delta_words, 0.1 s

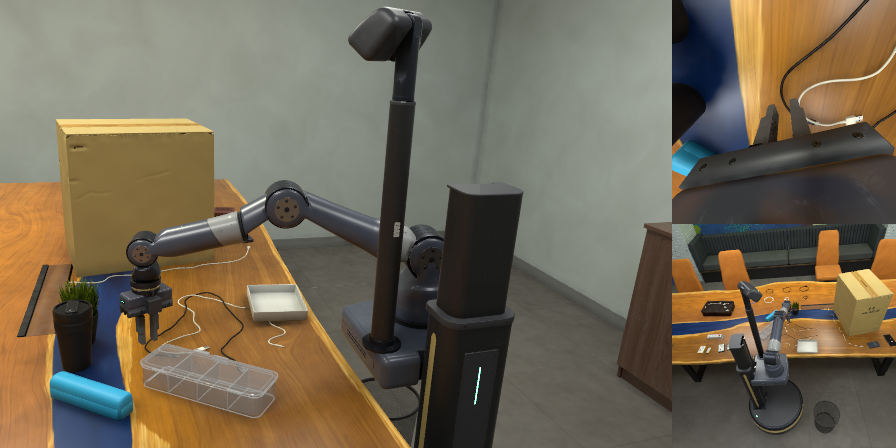R -411 689 1245, 0 100 -1, 71 0 70, 20. Camera 1491, 2 29 96, 100 -6 0

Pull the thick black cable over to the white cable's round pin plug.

R down 2 tipaway 0
